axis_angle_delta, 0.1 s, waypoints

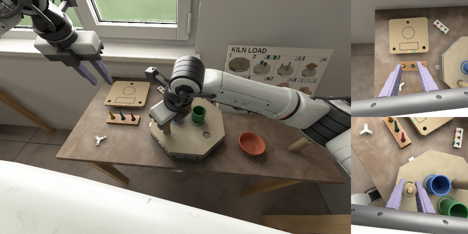R 400 115 125, 18 29 -94, 85 -53 0, 29. L 452 349 237, 30 8 -95, 26 -97 0, 42. Base. Camera 142 16 524, 59 13 -80, 22 -98 0

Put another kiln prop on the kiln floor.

right position: 0.3 0.0 -0.9; rotation: 0.22 -0.70 0.68 0.4; gripper: 0.0
left position: 0.0 -0.1 0.1
base: 0.0 0.0 0.0
